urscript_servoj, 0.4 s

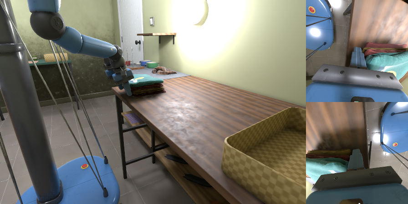R joints -32 -12 88 -9 -62 -55, 360 -80 34, 27 1 -96, -96 1 -27, 0. L joints -36 -10 86 -11 -63 -50, 359 56 34, 28 0 -96, 96 0 28, 0. Torso joints 842. Base. Camera 43 -942 324, 44 82 -35, 88 -48 -2
servoj([-0.5503, -0.2135, 1.5315, -0.1562, -1.0838, -0.9531]) # right
rq_move(255) # right
servoj([-0.6338, -0.1820, 1.5013, -0.1857, -1.0958, -0.8712]) # left
rq_move(255) # left
set_torso([0.842])
set_base([0.000, 0.000, 0.0000])

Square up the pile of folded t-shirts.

servoj([-0.5397, -0.1987, 1.5204, -0.1548, -1.0854, -0.9636]) # right
servoj([-0.6199, -0.1706, 1.4927, -0.1822, -1.0967, -0.8866]) # left
rq_move(254) # left
set_base([0.000, 0.000, 0.0002])
